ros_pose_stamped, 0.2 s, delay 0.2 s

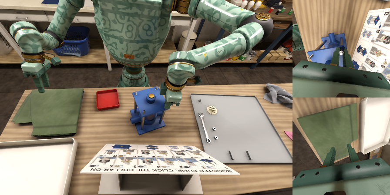R 445 -315 172, 34 -2 -94, 91 25 33, 38. L 445 228 194, -1 0 -100, 100 9 -1, 12. Base. Camera 770 148 660, -59 -2 -81, -14 99 8
right_pose: {position: {x: 0.4451, y: -0.3149, z: 0.1720}, orientation: {x: 0.606, y: 0.776, z: 0.097, w: 0.144}}
right_gripper: {position: 0.0381}
left_pose: {position: {x: 0.4446, y: 0.2282, z: 0.1939}, orientation: {x: -0.673, y: -0.739, z: 0.001, w: 0.004}}
left_gripper: {position: 0.0120}
base: {forward: 0.0000, left: 0.0000, turn_left: 0.000}

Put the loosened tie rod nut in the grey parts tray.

right_pose: {position: {x: 0.4453, y: -0.3154, z: 0.1717}, orientation: {x: 0.606, y: 0.776, z: 0.097, w: 0.144}}
left_pose: {position: {x: 0.4447, y: 0.2262, z: 0.1945}, orientation: {x: -0.308, y: -0.951, z: 0.001, w: 0.005}}
left_gripper: {position: 0.0000}
